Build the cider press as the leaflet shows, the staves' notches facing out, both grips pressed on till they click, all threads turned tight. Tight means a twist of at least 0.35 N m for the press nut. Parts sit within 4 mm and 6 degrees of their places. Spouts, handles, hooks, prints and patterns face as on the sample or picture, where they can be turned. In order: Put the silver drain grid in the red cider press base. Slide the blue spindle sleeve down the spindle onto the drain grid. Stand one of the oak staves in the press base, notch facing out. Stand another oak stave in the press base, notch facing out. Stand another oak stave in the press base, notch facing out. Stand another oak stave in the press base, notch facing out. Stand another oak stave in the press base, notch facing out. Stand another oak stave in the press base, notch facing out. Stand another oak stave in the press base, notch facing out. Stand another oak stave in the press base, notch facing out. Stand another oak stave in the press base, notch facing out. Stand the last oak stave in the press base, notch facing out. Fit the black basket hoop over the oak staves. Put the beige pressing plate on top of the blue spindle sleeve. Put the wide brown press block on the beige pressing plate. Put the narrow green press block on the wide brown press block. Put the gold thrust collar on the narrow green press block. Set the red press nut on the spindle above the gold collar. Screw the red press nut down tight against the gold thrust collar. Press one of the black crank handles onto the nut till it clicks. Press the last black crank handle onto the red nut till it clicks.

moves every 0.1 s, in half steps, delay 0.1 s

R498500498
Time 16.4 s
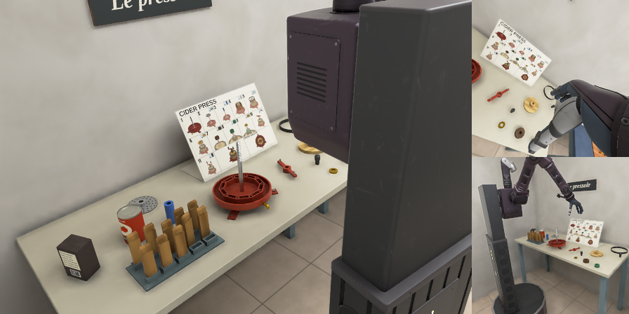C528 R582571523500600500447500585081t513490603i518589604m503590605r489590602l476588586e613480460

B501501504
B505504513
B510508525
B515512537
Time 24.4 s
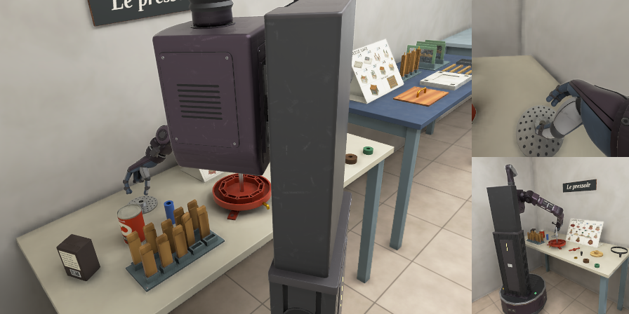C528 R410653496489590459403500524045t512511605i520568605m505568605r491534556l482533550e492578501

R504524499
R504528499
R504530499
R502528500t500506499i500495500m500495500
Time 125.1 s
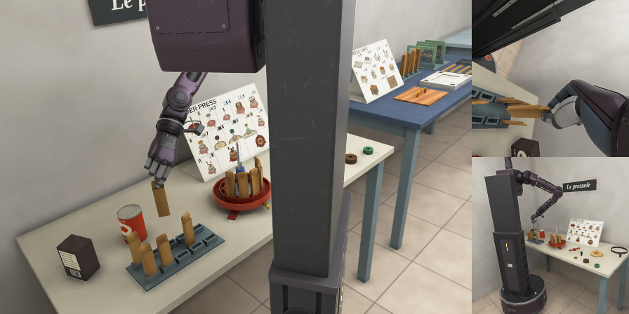C528 R445609434451587488517496402000t513532604i514547605m505537558r491535551l482533547e493532504

R516490530500542500500
R514496534500542500500
R514498534500542500500
R515498536500542500500
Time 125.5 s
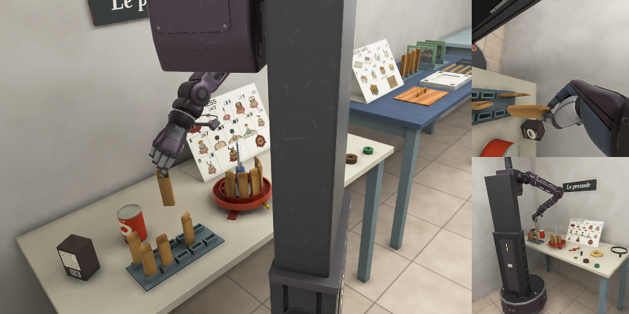C528 R449606441450587502488495401000t513532604i514547605m505537558r491535551l482533547e511533502

R515498536502542500500
R515498536502542500500
R514498534500544500500
R515498536500544500500
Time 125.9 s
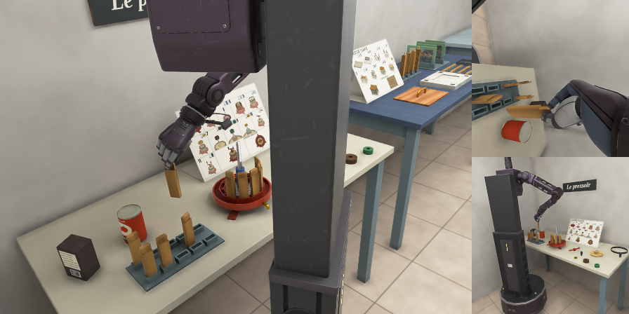C528 R452606449453587516461495408000t513532604i514547605m505537558r491535551l482533547e526534497

R515498536502544500500
R513498537502542500500
R512498535502542500500
R512498535500542500500
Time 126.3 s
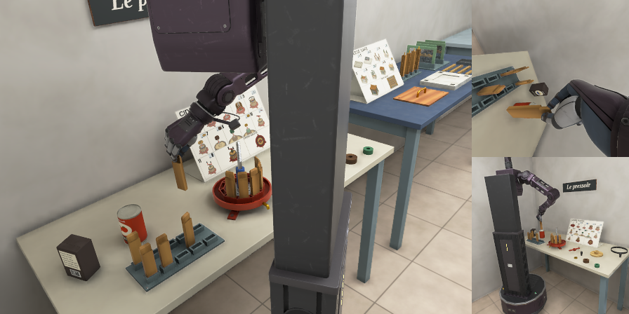C528 R455605457460587529435495424000t513532604i514547605m505537557r491535551l482533547e540537487

R512496535500542500500
R513496537502542500500
R513498537502542500500
R513498537502542500500
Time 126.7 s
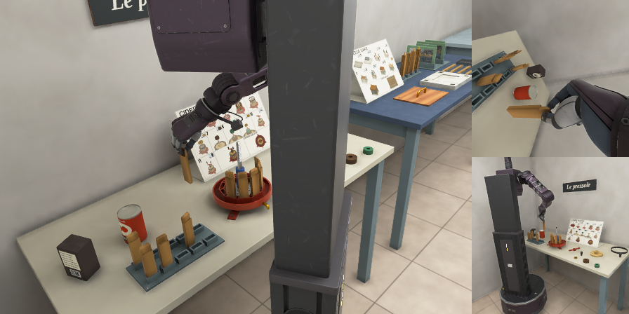C528 R458605465470587539416495446000t513532604i514547605m505537557r491535551l482533547e549540474

R510498535502542500500
R511496537502542500500
R511496537500542500500
R511496537500542500500
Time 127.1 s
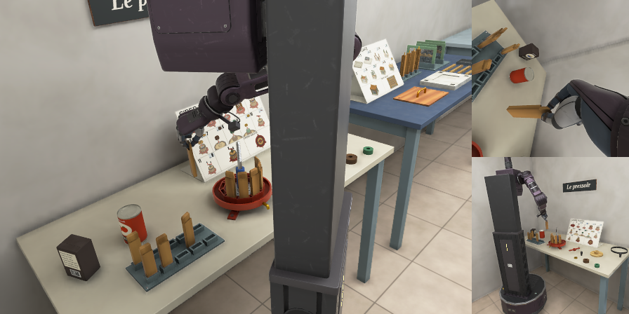C528 R461604473483587547404496472000t513532604i514547605m505537557r491535551l482533547e553545460

R511496537500542500500
R509496537502542500500
R509498537502542500500
R511500537500542500500
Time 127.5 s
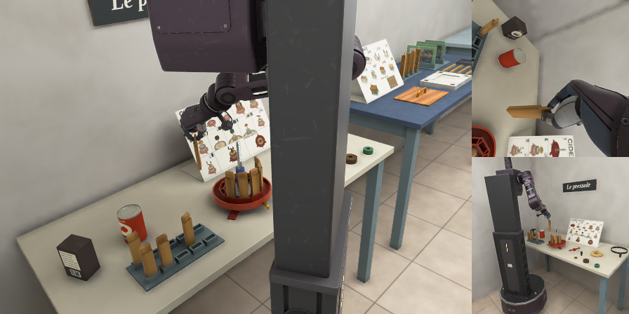C528 R465603481497587550400496501000t513532604i514547605m505537557r491535551l482533547e553550448

R515504538500542500500
R519514540502542500500
R521528540502542498500e470528472
R525542541500540498500e475522493
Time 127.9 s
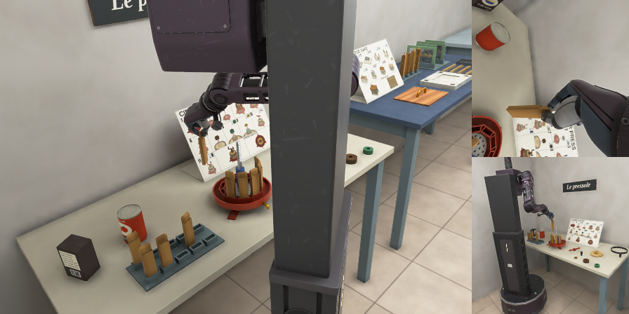C528 R468605489511587548405495530000t513532604i514547605m505537557r491535551l482533547e547557438

R530550543500540500500e479516507
R532554544500542500500e477516513
R534556544500542500500e474516515
R531556540500540500500e472518516
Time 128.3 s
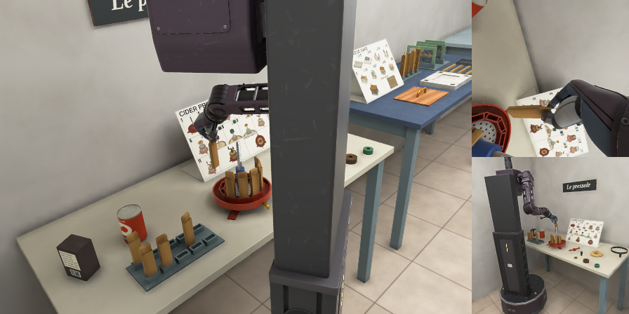C528 R475614497525587543417496556000t513532604i514547605m505537557r491535551l482533547e542560438

R527550537502536500500e472516518
R522542529502528498500e473516513
R515534520500520498500e476512505
R507524509
